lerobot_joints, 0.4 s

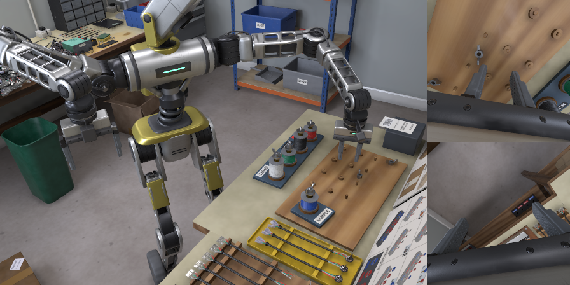R joints -13 127 21 118 -56 78 -145, 352 -305 291, 0 0 -100, 0 100 0, 110. L joints 98 69 -117 81 -84 72 -31, 447 457 87, -1 -1 -100, -67 -74 1, 40. Torso joints 422. Base. Camera 1229 -304 868, -77 29 -56, 39 92 -7
{"right_j1.pos": -13.4, "right_j2.pos": 127.0, "right_j3.pos": 21.2, "right_j4.pos": 117.8, "right_j5.pos": -55.9, "right_j6.pos": 77.5, "right_j7.pos": -144.7, "right_grip.pos": 100, "left_j1.pos": 98.1, "left_j2.pos": 68.5, "left_j3.pos": -116.6, "left_j4.pos": 81.4, "left_j5.pos": -83.5, "left_j6.pos": 71.9, "left_j7.pos": -30.9, "left_grip.pos": 36, "t1.pos": 421.7, "forward.pos": 0.0, "left.pos": 0.0, "turn_left.pos": 0.0}

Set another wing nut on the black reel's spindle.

{"right_j1.pos": -13.4, "right_j2.pos": 127.0, "right_j3.pos": 21.2, "right_j4.pos": 117.8, "right_j5.pos": -55.9, "right_j6.pos": 77.6, "right_j7.pos": -144.7, "right_grip.pos": 100, "left_j1.pos": 90.7, "left_j2.pos": 60.9, "left_j3.pos": -115.5, "left_j4.pos": 64.7, "left_j5.pos": -78.4, "left_j6.pos": 67.7, "left_j7.pos": -38.0, "left_grip.pos": 36, "t1.pos": 421.6, "forward.pos": 0.1, "left.pos": 0.0, "turn_left.pos": 0.0}
